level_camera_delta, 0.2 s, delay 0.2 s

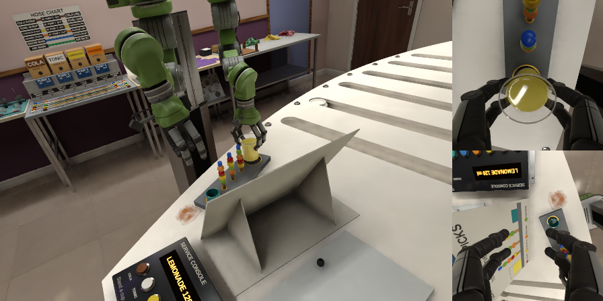R -135 326 535, 22 98 -5, -49 15 86, 60, tips 19 -38 146, 18 38 147, -18 38 147, -18 -38 147. L 21 499 841, 0 100 0, -83 0 55, 56, tips 19 36 147, 18 -36 147, -18 -35 147, -18 35 147. Base. Camera 595, -7 52 85, 99 14 0

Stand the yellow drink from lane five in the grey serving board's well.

R500500500500500500501t500500500i500500500m500500500r500500500 L504524501500500500484t500496499i500506499m500506499r500494499 B500500500
